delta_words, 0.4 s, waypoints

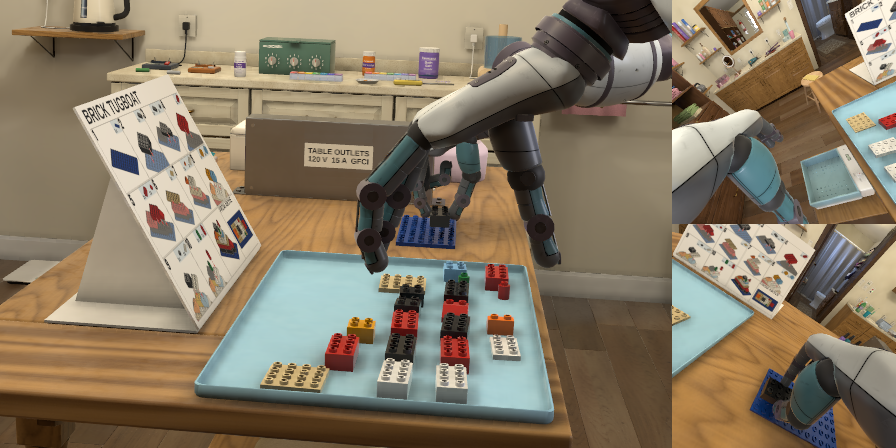R 183 379 1775, -3 100 -1, -99 -2 12, 12, tips 21 35 153, 23 81 154, 9 55 79. L 112 223 896, 0 100 0, 100 0 7, 119, tips 22 14 152, 30 -130 154, 6 -130 154. Base. Camera 438, 1 23 97, 100 -4 0

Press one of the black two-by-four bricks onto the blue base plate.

R left 2 down 12 away 17 tipaway 0 close 12t503525493i504476492m500500500 L right 0 B500500500
